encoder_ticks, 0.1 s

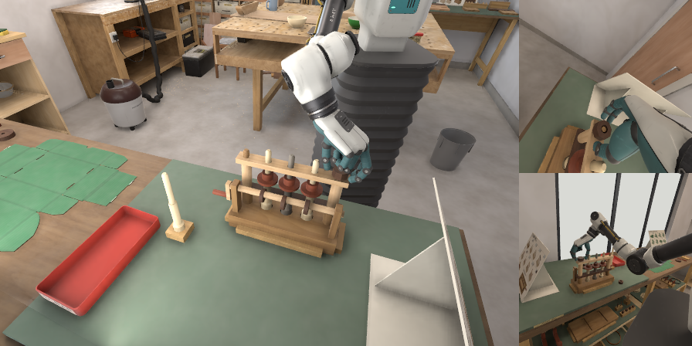R joints 42 16 80 46 -100 -49, 578 -257 231, 0 0 -100, 54 84 0, 43, tips 15 18 124, 24 76 125, 6 76 125, -10 43 59, -22 40 54. Torso joints 447. Base. Camera 1037 -431 607, -76 0 -65, -1 100 1
2523,2230,2955,2569,915,1489,43,15,18,124,24,76,125,6,76,125,-10,43,59,-22,40,54,447,0,0,2048

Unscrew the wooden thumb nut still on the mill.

2440,2188,3088,2379,999,1787,43,15,18,124,23,76,125,6,76,125,-10,40,63,-21,39,56,447,0,0,2048
